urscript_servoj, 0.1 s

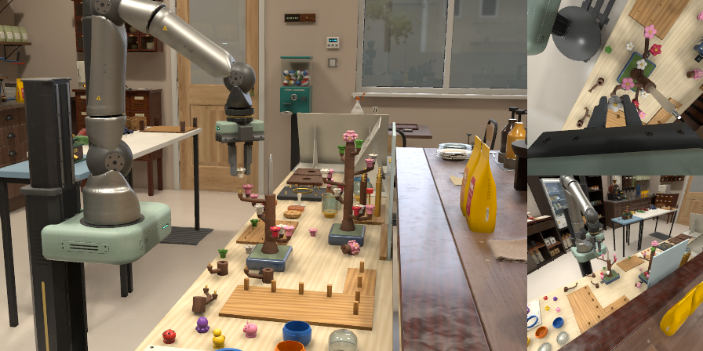R joints -39 -2 -39 126 -1 56 54, 388 -8 249, 0 0 -100, 81 59 1, 25. Torso joints 492. Camera 740 -1422 526, -20 96 -19, 98 20 0
servoj([-0.6729, -0.0351, -0.6852, 2.1917, -0.0235, 0.9730, 0.9426])
rq_move(197)
set_torso([0.492])

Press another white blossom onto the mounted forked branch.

servoj([-0.6549, -0.0152, -0.7005, 2.1998, -0.0136, 0.9492, 0.9030])
rq_move(254)
